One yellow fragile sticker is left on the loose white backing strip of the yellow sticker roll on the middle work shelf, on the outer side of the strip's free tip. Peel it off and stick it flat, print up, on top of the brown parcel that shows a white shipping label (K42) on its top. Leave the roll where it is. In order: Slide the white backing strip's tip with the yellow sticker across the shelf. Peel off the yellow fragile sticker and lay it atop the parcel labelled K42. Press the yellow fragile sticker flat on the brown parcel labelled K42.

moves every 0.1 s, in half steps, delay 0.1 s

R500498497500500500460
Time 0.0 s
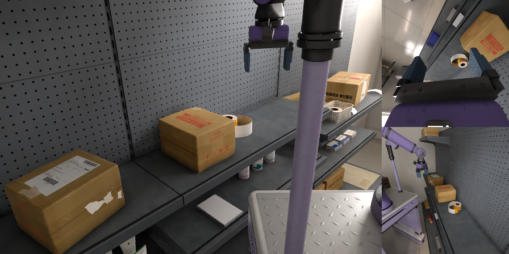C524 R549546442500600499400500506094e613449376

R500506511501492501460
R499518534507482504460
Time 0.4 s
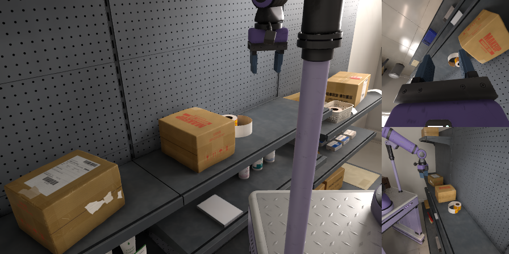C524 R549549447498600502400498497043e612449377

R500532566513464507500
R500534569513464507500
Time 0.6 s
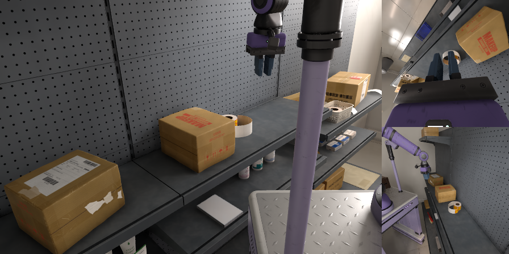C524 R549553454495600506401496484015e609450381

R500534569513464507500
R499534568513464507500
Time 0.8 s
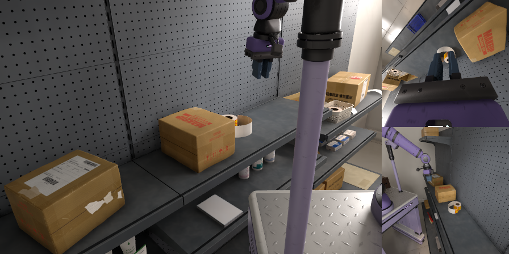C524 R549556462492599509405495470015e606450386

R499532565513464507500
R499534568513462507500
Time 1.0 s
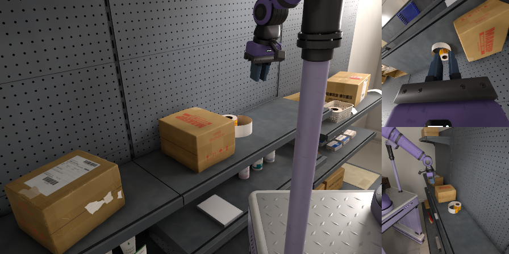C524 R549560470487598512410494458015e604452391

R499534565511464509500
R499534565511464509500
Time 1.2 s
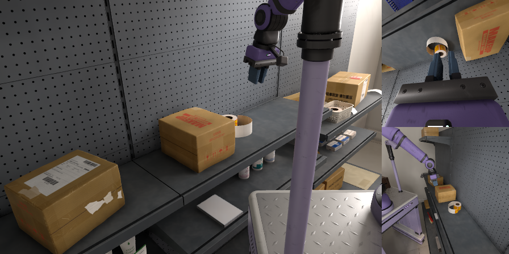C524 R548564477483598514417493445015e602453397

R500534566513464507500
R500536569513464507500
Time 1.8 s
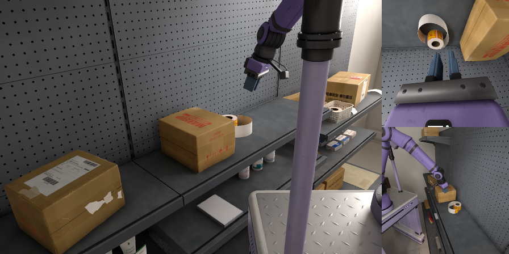C524 R548578502469594516445496417015e602462422

R500550572507480504500
R500550572506484503500e507552576
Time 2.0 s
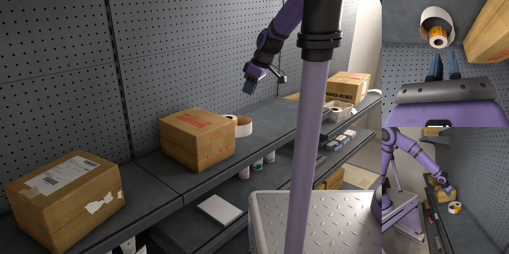C524 R548583510465593516452497412015e603467432

R500550572506486503500e504556574
R502552571506488503500
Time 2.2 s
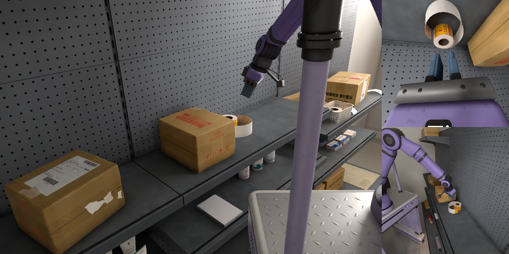C524 R548589518464592515458498409015e604473440

R500550566504488504500
R499544559503490503500
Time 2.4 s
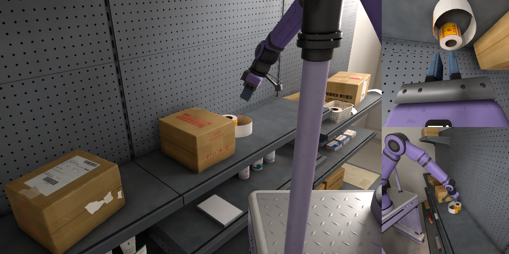C524 R548595526462591515462499408015e605479448

R502528540503494500500
R500510514
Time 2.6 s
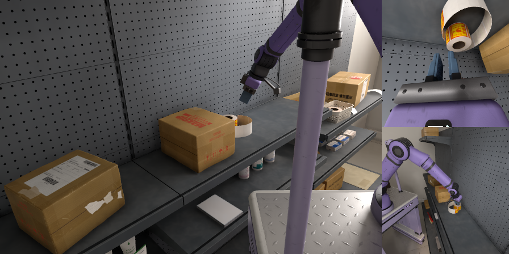C524 R548599532461591514465499406015e606486455

hold
R499496499501500501500
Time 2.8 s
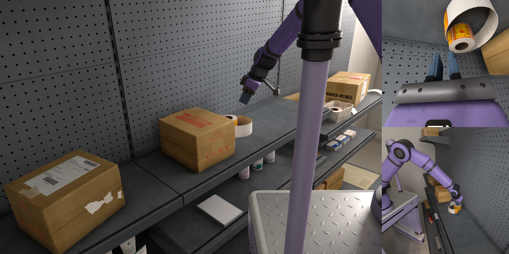C524 R548600533461591514466500406015e606488456

hold
hold
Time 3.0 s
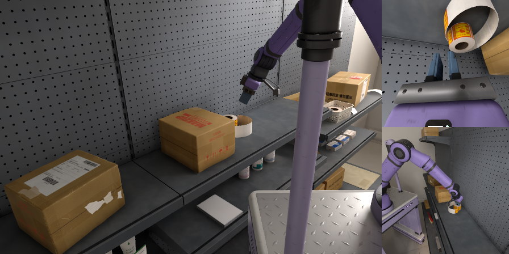C524 R548600533460591515466500406015e606488456

R496508499503498506500
R484526498505496514500
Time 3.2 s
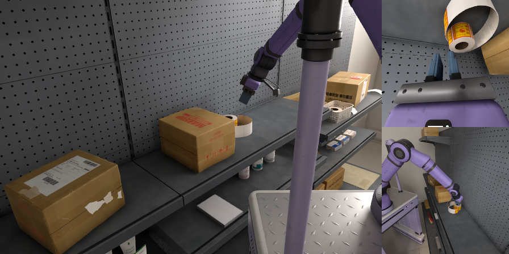C524 R548600533460590515466500406015e607488456

R480540500505496520500
R477542500507498521500
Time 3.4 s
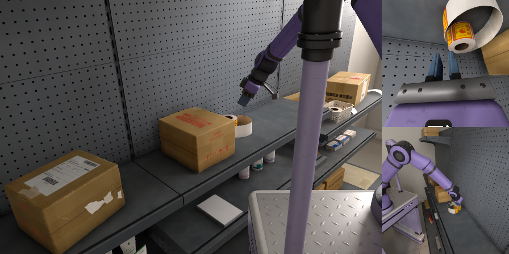C524 R546604534454587516468500405015e610490459

R486536500507498516500
R493530498503498509500
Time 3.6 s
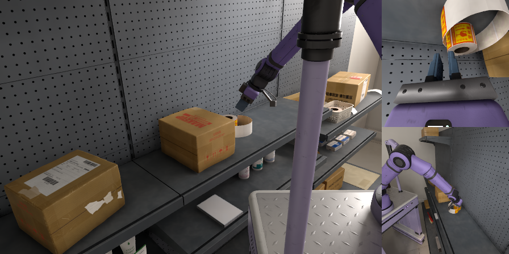C524 R544609534448583518468500405015e616495464

R496526499
R499524499
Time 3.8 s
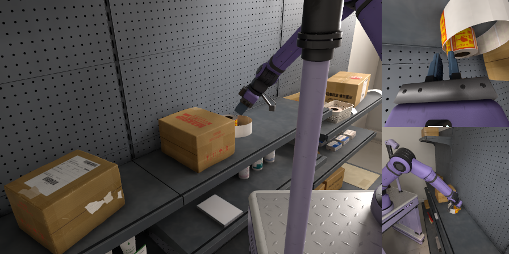C524 R543612534446582518469500405015e619499466

R500520497
hold
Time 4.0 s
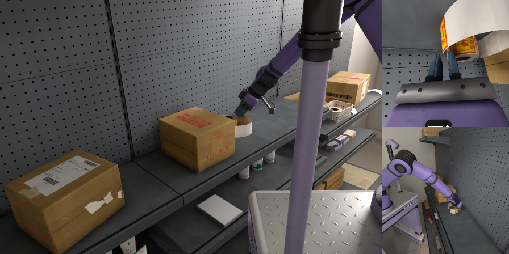C524 R543615534445582518469500405015e620501468

hold
R500496497500500500497
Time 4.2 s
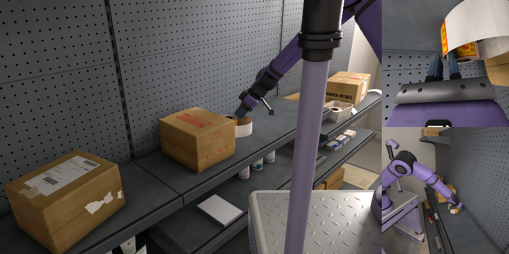C524 R543615534445582518469500405015e620502468

hold
R500498500500500500497
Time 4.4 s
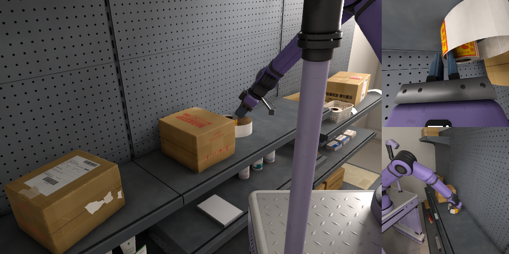C524 R543615534445582518469500405012e620502468

hold
R500498497500500500497
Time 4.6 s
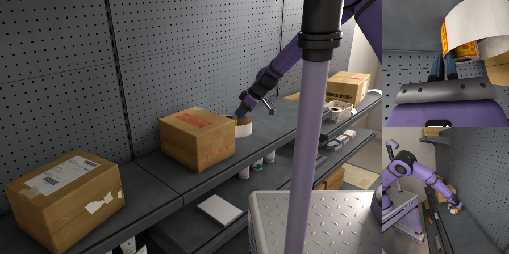C524 R543615534445582518469500405008e620502468

hold
R500498497500500500497
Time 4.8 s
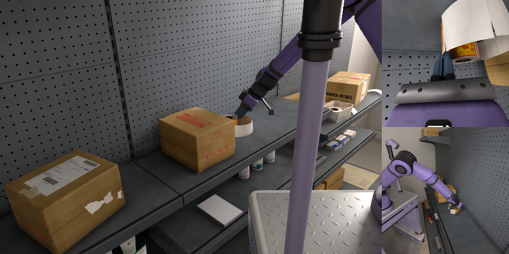C524 R543615534445582518469500405001e620502468

hold
hold
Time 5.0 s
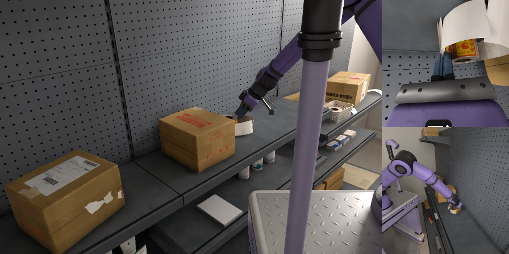C524 R543615534445582518469500405000e620502468

hold
hold
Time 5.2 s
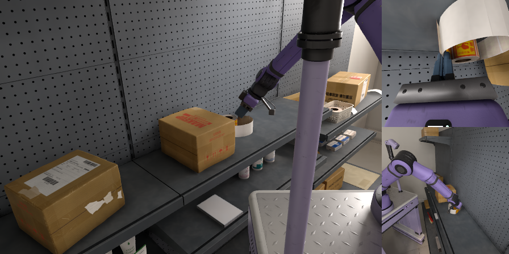C524 R543615534445582518469500405000e620502468

hold
R500496497
hold
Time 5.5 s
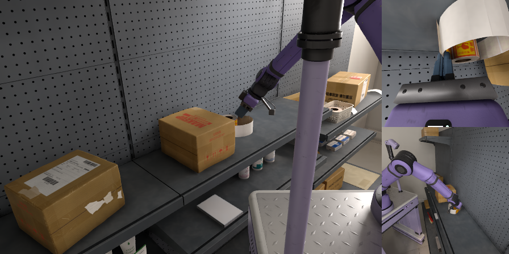C524 R543615534445582518469500405000e620502468

hold
R503498500
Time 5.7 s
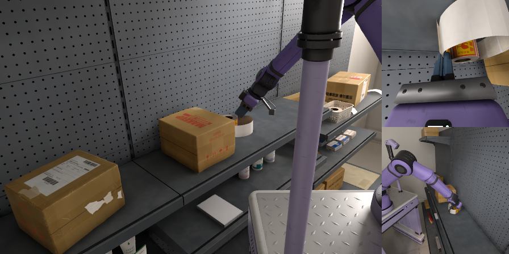C524 R543615534445582518469500405000e620502468

R518498513
R534498526
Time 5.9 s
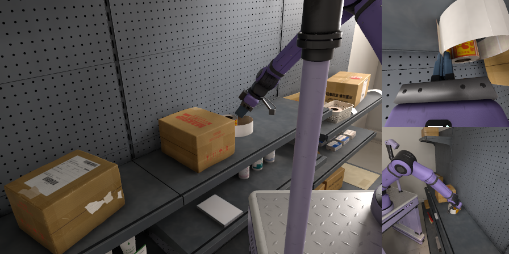C524 R544615534445582517469500405000e620502468

R542498535
R546498539
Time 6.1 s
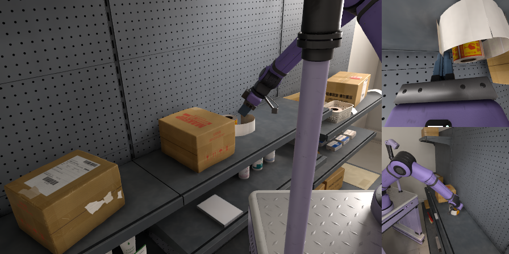C524 R548615538445582517469500405000e622503469

R547498538
R547496538
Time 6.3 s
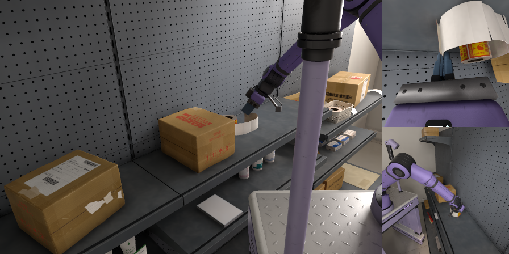C524 R553615542445582517469500405000e625505470

R545498535e514512506
R542498535
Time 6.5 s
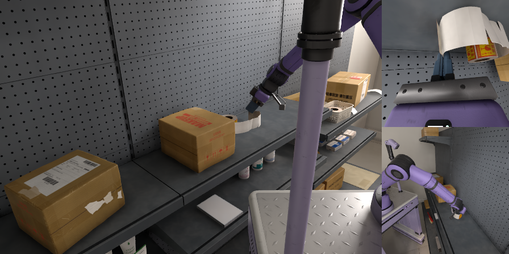C524 R558615546445582517469500405000e627506470

R531498526
R524498519
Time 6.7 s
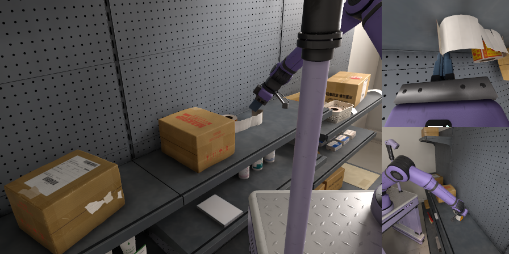C524 R562615550445582517469499405000e628507471

R520498514
R518498513
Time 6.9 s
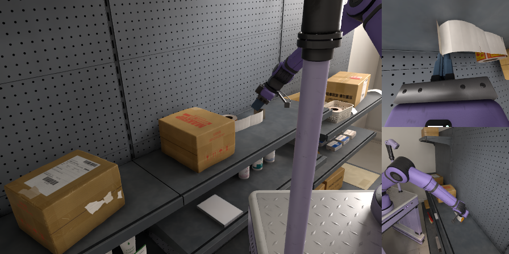C524 R564615552445582517469499405000e630508472

hold
R501498501
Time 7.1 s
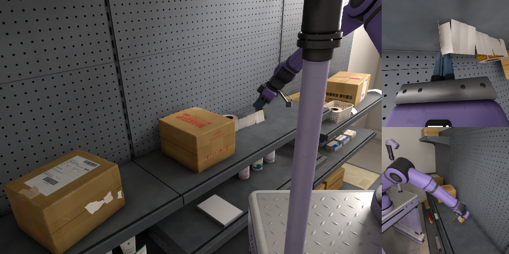C524 R566615553445582518469500405000e631509472

hold
hold
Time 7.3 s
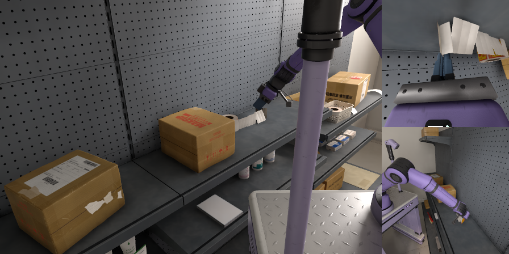C524 R566615554445582518469500405000e631509472

hold
R500498497501500499522
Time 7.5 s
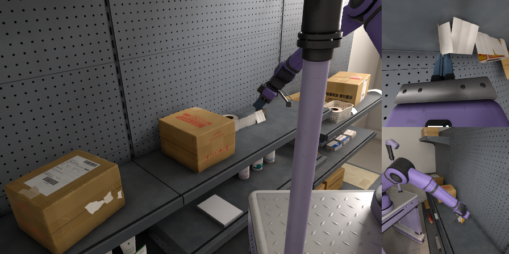C524 R566615554445582518469500405000e631509472

hold
hold
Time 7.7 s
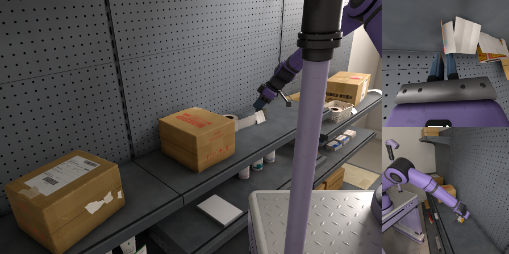C524 R566615554446582518469500405020e631509472

hold
hold
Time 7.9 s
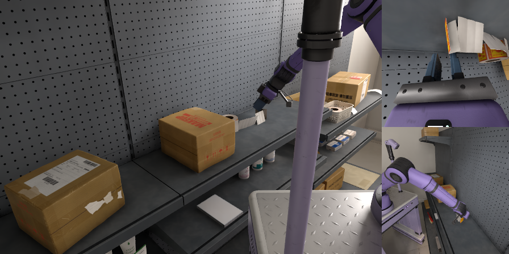C524 R566615554446582518469500405022e630509472

hold
R499502499
R499504499
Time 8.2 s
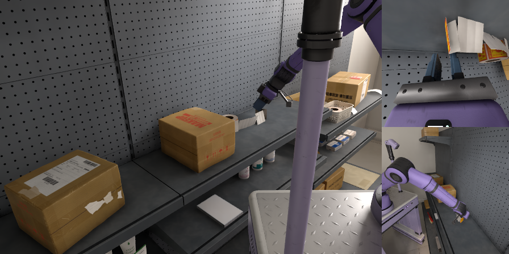C524 R566615554446582518469500405022e630509472

R500504497
hold
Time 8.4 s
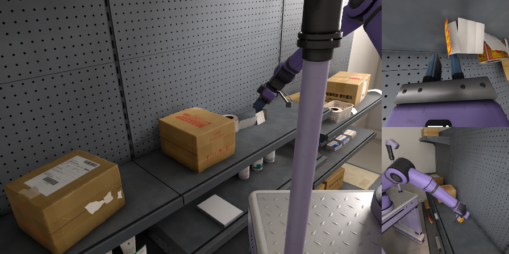C524 R566616554446582518469500405022e630510472

hold
hold
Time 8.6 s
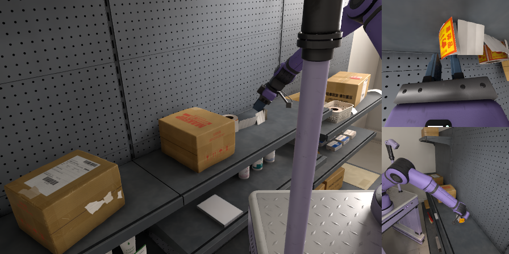C524 R566616553446582518469500405022e631510472

hold
hold
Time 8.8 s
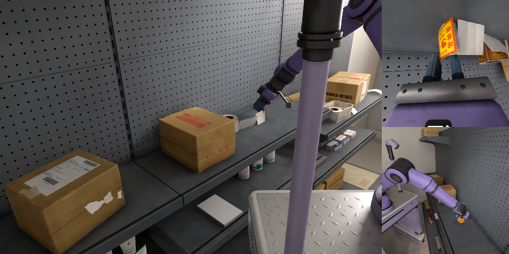C524 R566616553446582518469500405022e631510472

hold
hold
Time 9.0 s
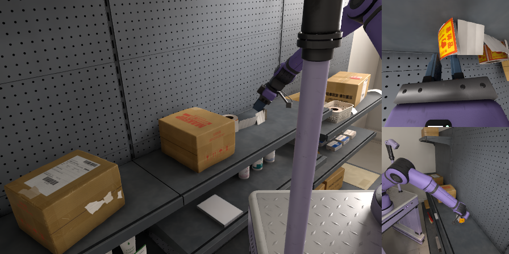C524 R566616553446582518469500405022e631510472

hold
hold
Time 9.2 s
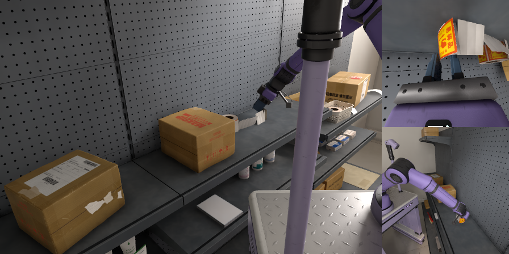C524 R566616553446582518469500405022e630510472

R500476497500502500500
R501460496500504500500
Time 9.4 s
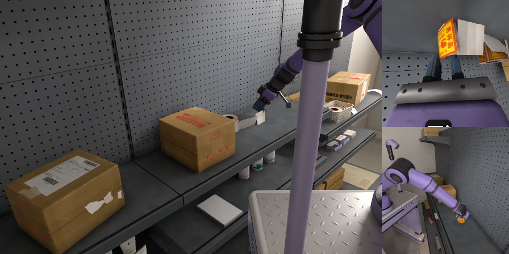C524 R566616553446582518469500405022e630510472

R506468492500516500500
R512488486500528500500
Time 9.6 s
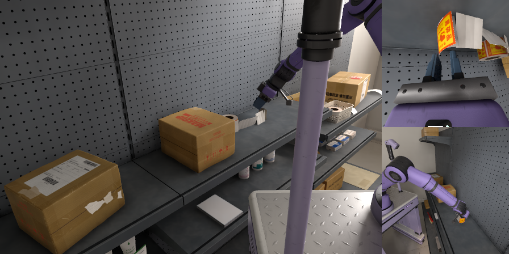C524 R566612553446582519467500405022e630507470

R514500480501534501500
R516502479501536501500
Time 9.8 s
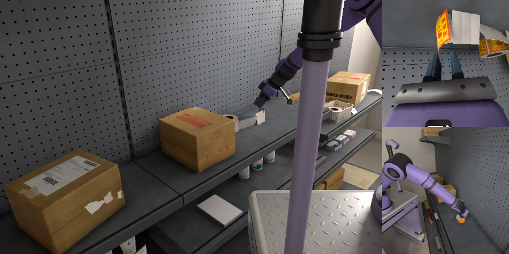C524 R567611552448582524458500409022e630503468

R516502479500536500500
R516502479500536500500
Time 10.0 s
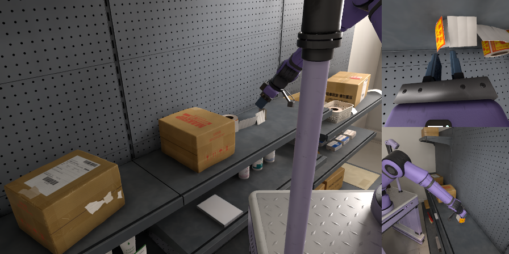C524 R569611550451582531446500416022e630500467

R516504479500536500500
R516502479500536500500
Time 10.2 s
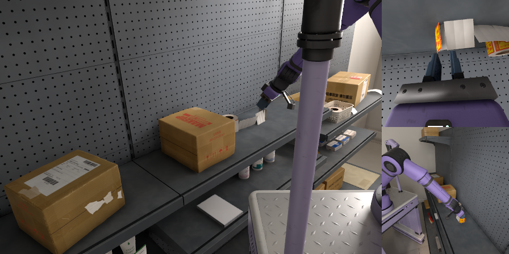C524 R571612548456582537435500424022e629498465

R516502479500536500500
R517502478500538500500
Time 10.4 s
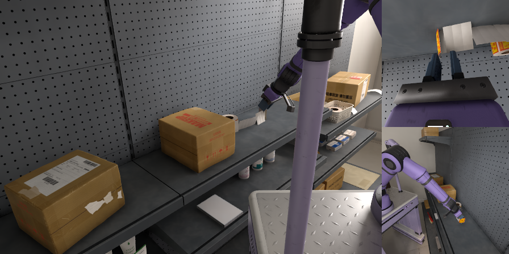C524 R573613546461582543426500433022e627495463

R516510476500536500500
R515516475500536500500
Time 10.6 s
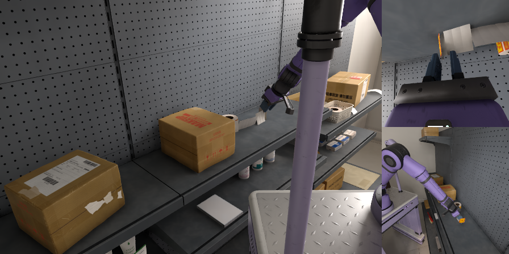C524 R575613544468582547417499444022e624493461

R513524476500534500500
R510528479500528500500
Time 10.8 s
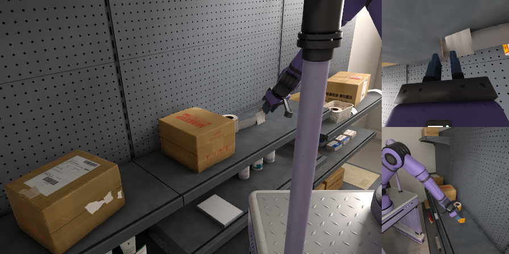C524 R576615541474582551410499456022e622492461

R504532487500516500500
R501530496501508499500
